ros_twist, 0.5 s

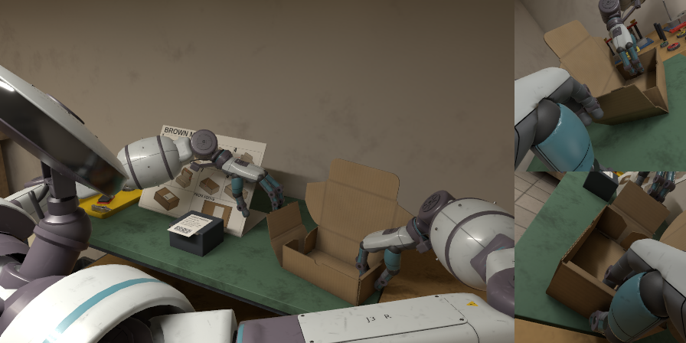R 785 -275 874, 1 4 -100, 10 99 4, 3, tips 22 48 151, 30 71 153, 6 71 152. L 820 96 949, 10 -35 -93, -29 89 -36, 78, tips 21 -8 153, 30 -107 155, 6 -107 155. Base. Camera -108 -528 1470, 77 53 -34, 58 -82 3

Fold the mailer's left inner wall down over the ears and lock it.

right_twist: {linear: {x: 0.000, y: 0.000, z: 0.000}, angular: {x: 0.00, y: 0.00, z: 0.00}}
right_gripper: {position: 0.000}
right_thumb: {thumb_x: 0.000, thumb_y: 0.000, thumb_z: 0.000}
right_index: {index_x: 0.000, index_y: 0.000, index_z: 0.000}
right_middle: {middle_x: 0.000, middle_y: 0.000, middle_z: 0.000}
left_twist: {linear: {x: -0.004, y: -0.027, z: -0.022}, angular: {x: -0.01, y: -0.02, z: 0.00}}
left_gripper: {position: 0.078}
left_thumb: {thumb_x: 0.000, thumb_y: 0.000, thumb_z: 0.000}
left_index: {index_x: 0.000, index_y: 0.000, index_z: 0.000}
left_middle: {middle_x: 0.000, middle_y: 0.000, middle_z: 0.000}
cmd_vel: {linear: {x: 0.000, y: 0.000}, angular: {z: 0.000}}
